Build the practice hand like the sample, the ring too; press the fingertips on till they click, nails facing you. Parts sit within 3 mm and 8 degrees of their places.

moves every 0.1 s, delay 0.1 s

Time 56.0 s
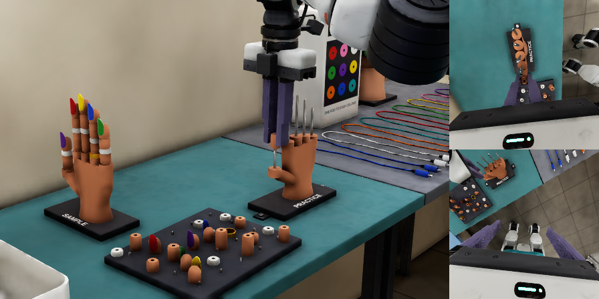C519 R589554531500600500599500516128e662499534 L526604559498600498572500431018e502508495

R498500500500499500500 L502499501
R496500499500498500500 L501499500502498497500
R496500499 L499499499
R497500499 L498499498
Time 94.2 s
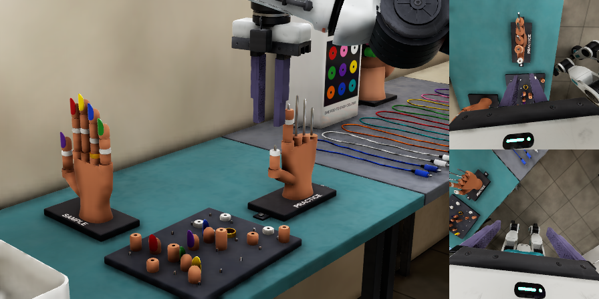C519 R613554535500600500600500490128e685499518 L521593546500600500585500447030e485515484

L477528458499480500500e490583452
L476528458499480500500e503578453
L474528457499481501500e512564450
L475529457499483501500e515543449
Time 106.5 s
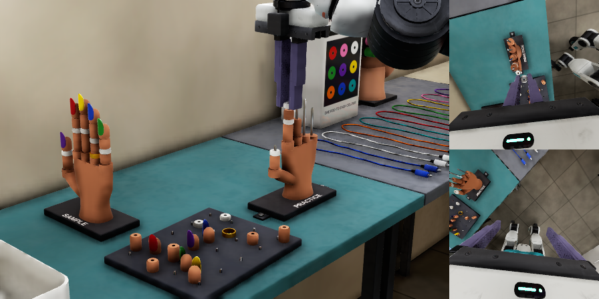C519 R613554535500600500600500490128e685499518 L532584557500600499570499429019e494502495

L510495528501498500500
L505507517
L502513507
L500512502
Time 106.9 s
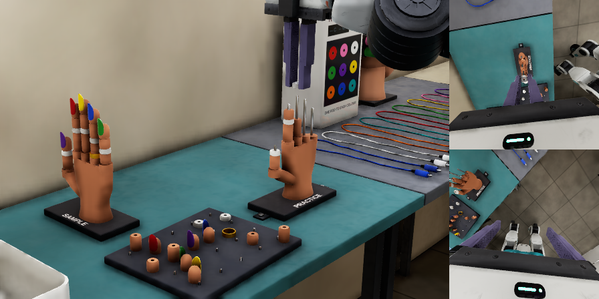C519 R613554535500600500600500490128e685499518 L537581569500600499573500432019e503498504

L499509500
hold
L500502500
hold
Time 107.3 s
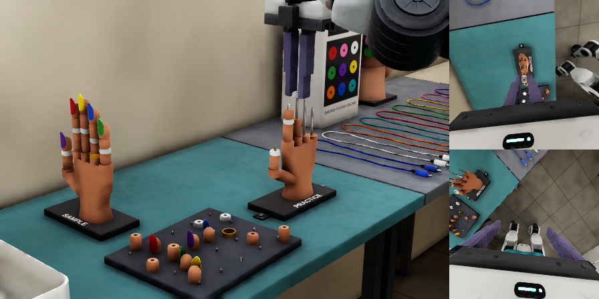C519 R613554535500600500600500490128e685499518 L537585570500600500573500432019e503499505

hold
L500505500
L500510500
L500517500
L500521500
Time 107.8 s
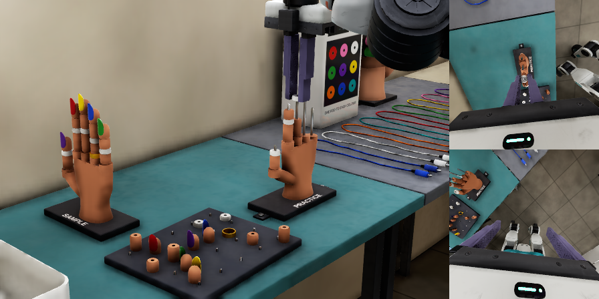C519 R613554535500600500600500490128e685499518 L537587570500600500573500432019e503500505

L500519500
L500513500500500500511
L500506500
hold
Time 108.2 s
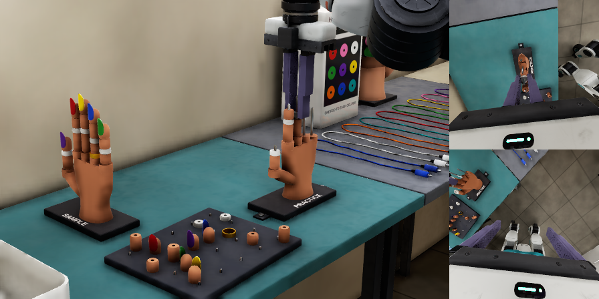C519 R613554535500600500600500490128e685499518 L537595570500600500573500432019e504502507

hold
L500500500
hold
hold
L500494500e498501498
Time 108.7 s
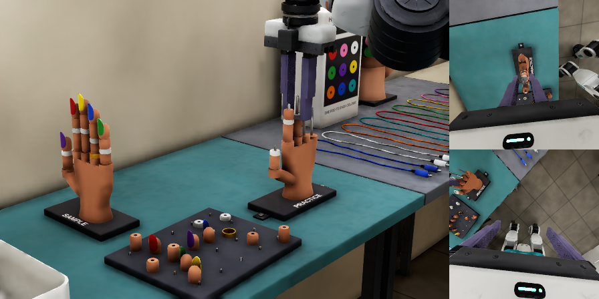C519 R613554535500600500600500490128e685499518 L537595570500600500573500432030e504502507

L500485500e497499496
L500474500
L500467498
L499470492
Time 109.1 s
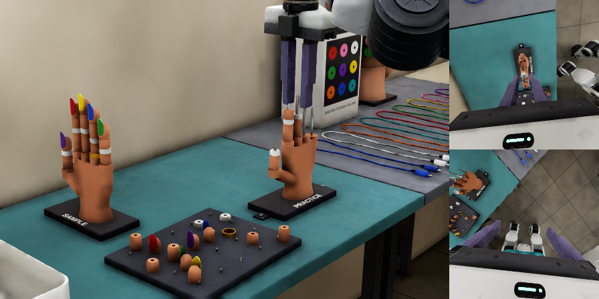C519 R613554535500600500600500490128e685499518 L537587570500600500573500432030e503501506

L497478483
L494493471
L493506462
L493519459
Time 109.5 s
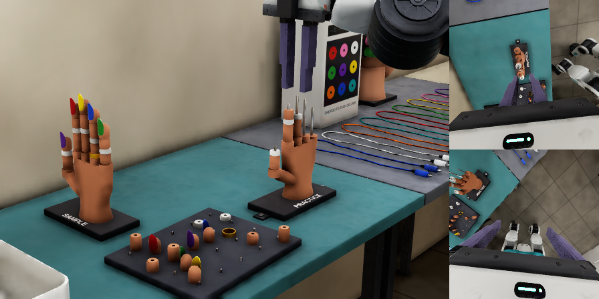C519 R613554535500600500600500490128e685499518 L535580560500600500573500432030e499498498

L493528460e476524473
L493533462e477531475
L493535463
L493535463
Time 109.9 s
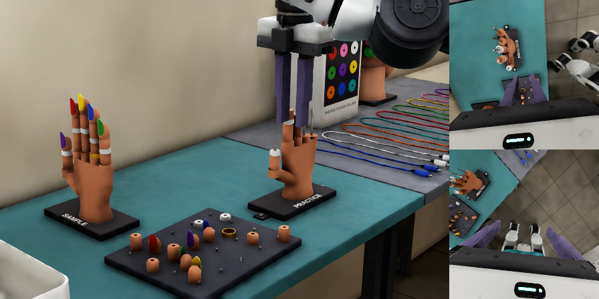C519 R613554535500600500600500490128e685499518 L532592543500600500573500432030e488509486

L494535463
L494535464
L495534467e495580465
L496535472e503568467
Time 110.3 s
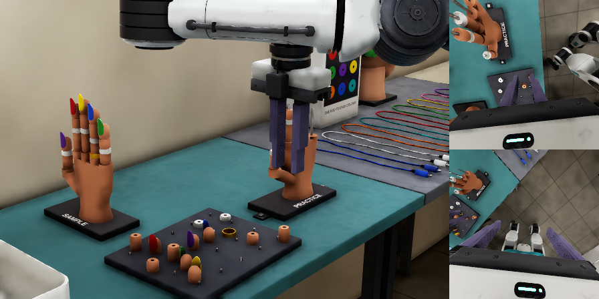C519 R613554535500600500600500490128e685499518 L529608528500600500573500432030e480532473

L496535477e506543471
L497528486
L498519495
L499510499
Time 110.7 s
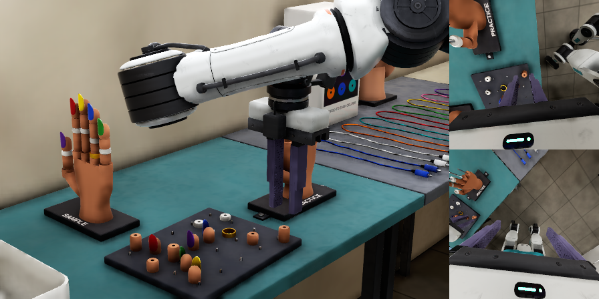C519 R613554535500600500600500490128e685499518 L527621520500600500573500432030e481553460

hold
hold
L500505499
L500511499
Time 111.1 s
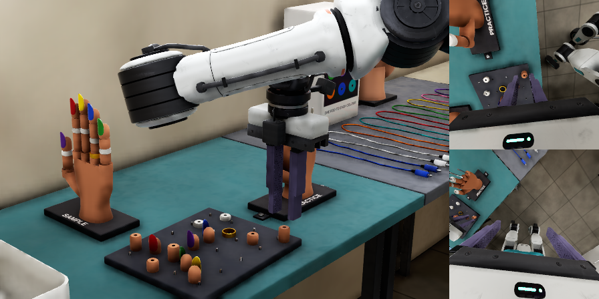C519 R613554535500600500600500490128e685499518 L527622520500600500573500432030e482554460

L500517500
L500519501
L500517500
L500513500
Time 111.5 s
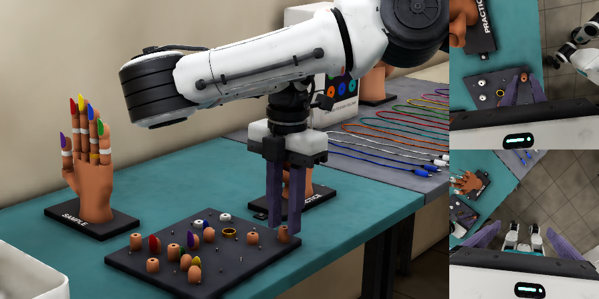C519 R613554535500600500600500490128e685499518 L527630520500600500573500432030e482554461

L501507500
hold
hold
L500500500500500500470
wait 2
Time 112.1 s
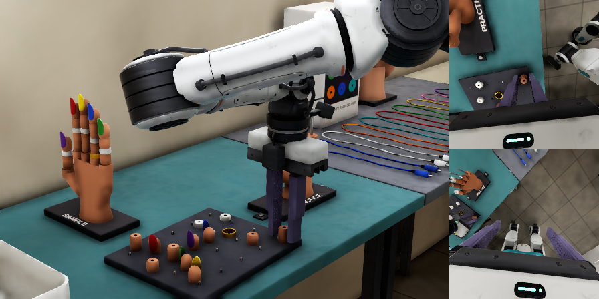C519 R613554535500600500600500490128e685499518 L527632520500600500573500432030e482555461

hold
hold
hold
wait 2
L500493500
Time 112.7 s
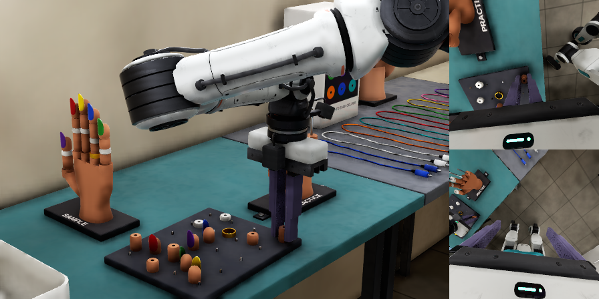C519 R613554535500600500600500490128e685499518 L527633520500600500573500432017e482555461

L500484501
L501472504
L502462509
L503461516
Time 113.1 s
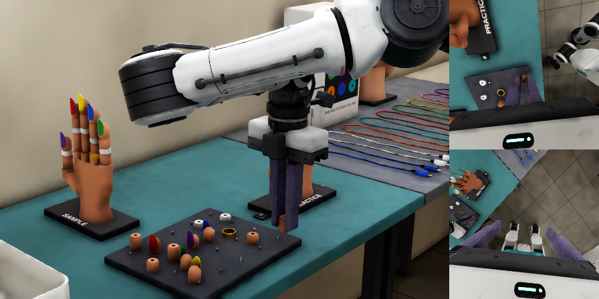C519 R613554535500600500600500490128e685499518 L527626520500600500573500432017e481553461

L503465522e493447529
L502467526e499421534
L504467530
L507467533
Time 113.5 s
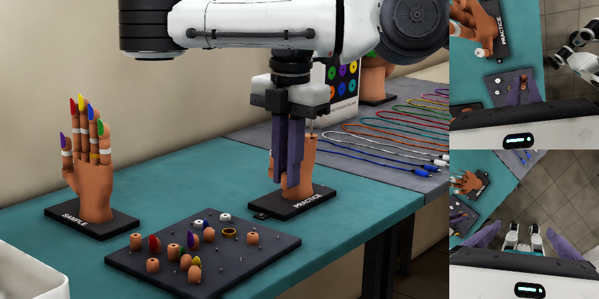C519 R613554535500600500600500490128e685499518 L528610529499600500573500432017e480530473

L507465536
L507464538
L507463539
L507463539
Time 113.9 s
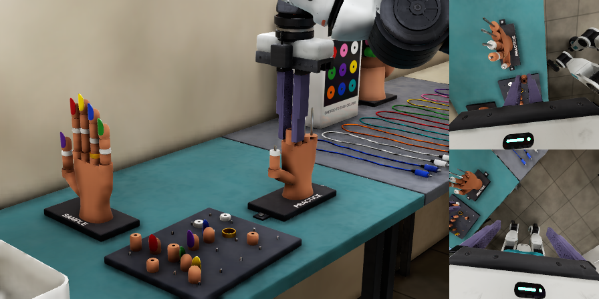C519 R613554535500600500600500490128e685499518 L532595544500600499573500432017e489507487

L507465539
L507470539
L506482536
L505495530501500500500
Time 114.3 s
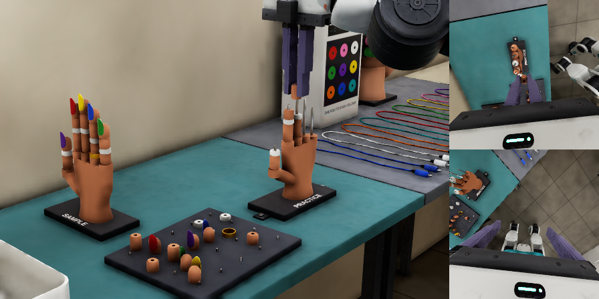C519 R613554535500600500600500490128e685499518 L535580561500600499573500432017e499497498

L502507517
L500513507e500507506
L499512502
L500509500
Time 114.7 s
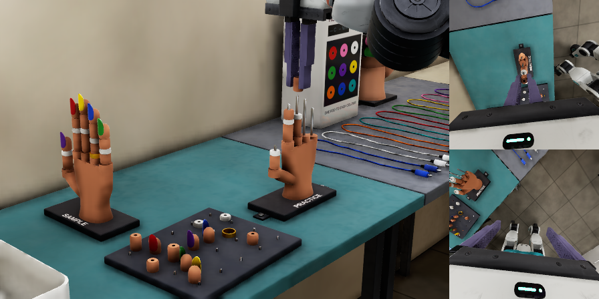C519 R613554535500600500600500490128e685499518 L537581570500600500573500432017e504497504

hold
hold
L500500500
hold
L500502500
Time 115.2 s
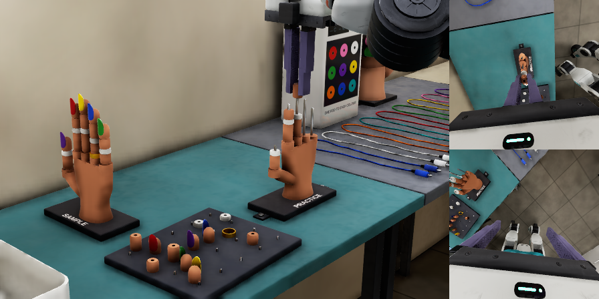C519 R613554535500600500600500490128e685499518 L537583570500600500573500432017e504498505

L500508500
L500515500
L500519500
L500517500500500500513
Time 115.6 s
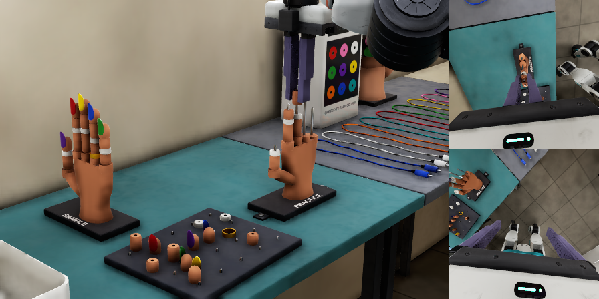C519 R613554535500600500600500490128e685499518 L537588570500600500573500432017e504499505

L500510500
L500503500
hold
hold
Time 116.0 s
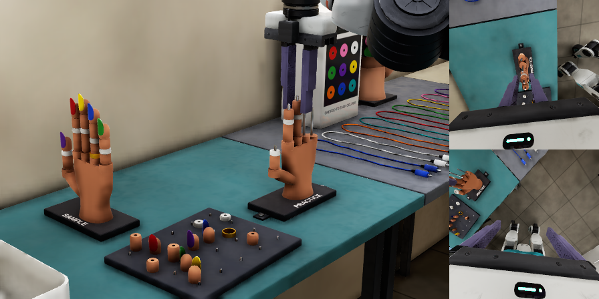C519 R613554535500600500600500490128e685499518 L537591570500600500573500432030e504500506

hold
L500493500
L499486500
L497480497
L493479493
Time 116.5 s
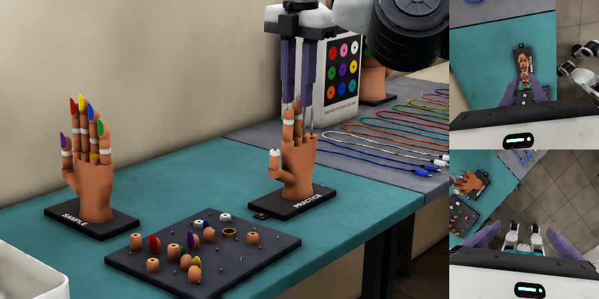C519 R613554535500600500600500490128e685499518 L536587570500600500573500432030e504499505

L485490487500501500500
L477502482500502500500
L469512475499504500500
L465516471499505500500e470524468
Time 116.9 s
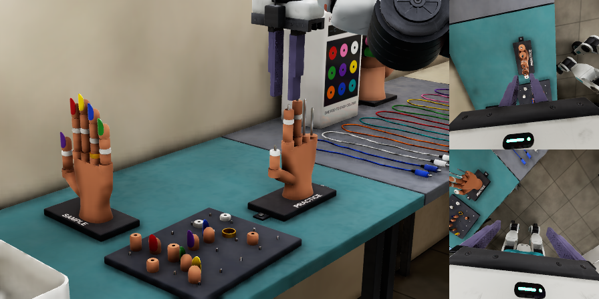C519 R613554535500600500600500490128e685499518 L529584563500600501572500430030e498499498

L463518469500506500500
L463519468500507500500
L463518469499507501500
L464518470499508501500
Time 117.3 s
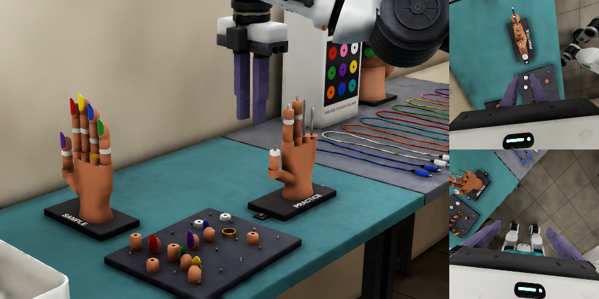C519 R613554535500600500600500490128e685499518 L512592550501600501565500424030e485513483

L466517471499508501500e488582466
L467517472499508501500e499583471
L465518471499507501500e507565472
L463518469499507501500e507538468
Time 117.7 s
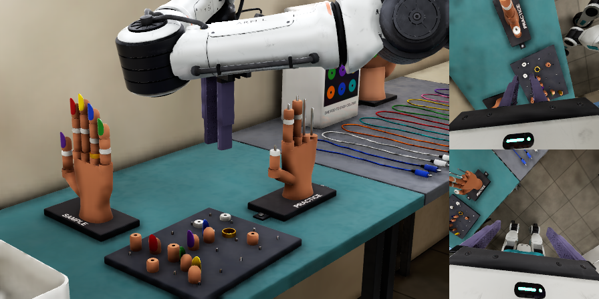C519 R613554535500600500600500490128e685499518 L498600538501600501555500416030e480545468

L461518467499507501500e505518465
L459518466499507502500e505509465
L460518468499507502500e506508468
L461519469499506501500
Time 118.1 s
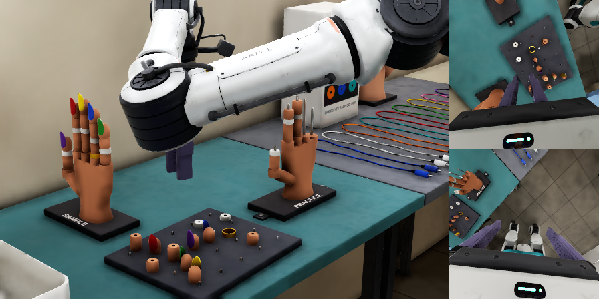C519 R613554535500600500600500490128e685499518 L481608525501600501546500411030e483558453

L465522472499505501500
L471526476500504501500
L480525484
L490520492
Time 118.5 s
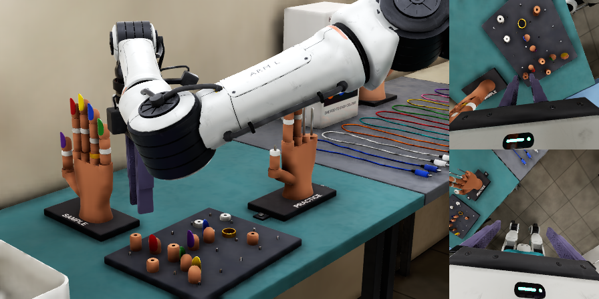C519 R613554535500600500600500490128e685499518 L468618514501600501539500408030e487563443

L497512498
hold
hold
L500501500
L500505500
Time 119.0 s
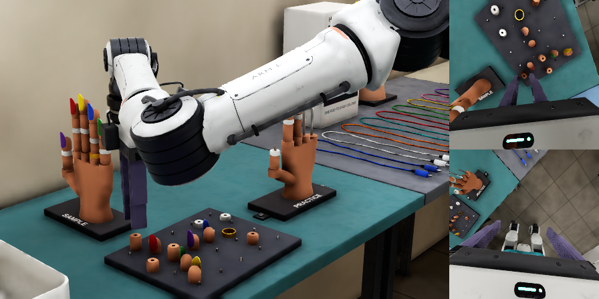C519 R613554535500600500600500490128e685499518 L466622512500600500539500408030e488564441

L500510500
L500516500
L500520500
L500518500
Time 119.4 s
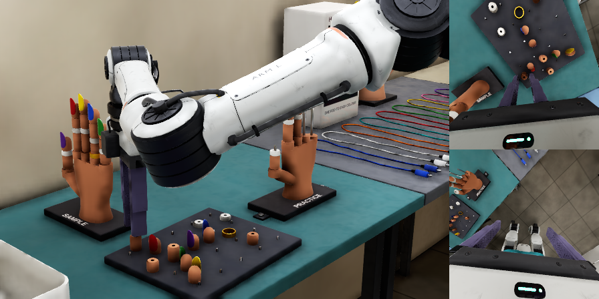C519 R613554535500600500600500490128e685499518 L466627512500600500539500408030e488564441

L500513501
L500507500
L500502500
hold
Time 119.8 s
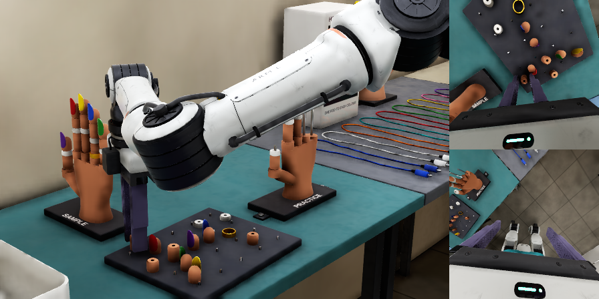C519 R613554535500600500600500490128e685499518 L466633513500600500539500408030e488565441

L500499500500500500470
hold
L500500500
hold
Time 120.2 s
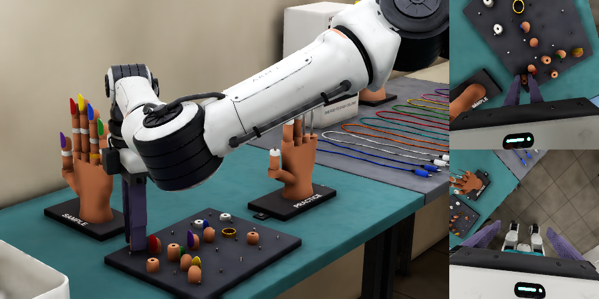C519 R613554535500600500600500490128e685499518 L466632513500600500539500408017e488565441

hold
hold
L500493500
L500484500
L500471500
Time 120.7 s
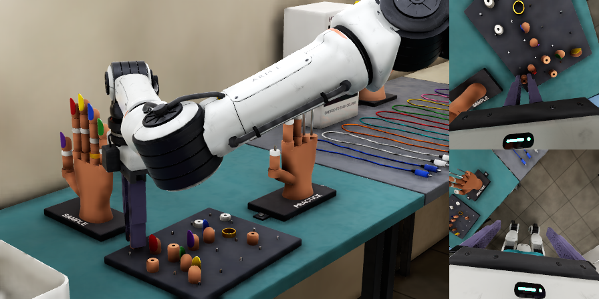C519 R613554535500600500600500490128e685499518 L466630513500600500539500408017e488565440

L502460502
L510455508
L518456515499498500500
L526464523499496500500
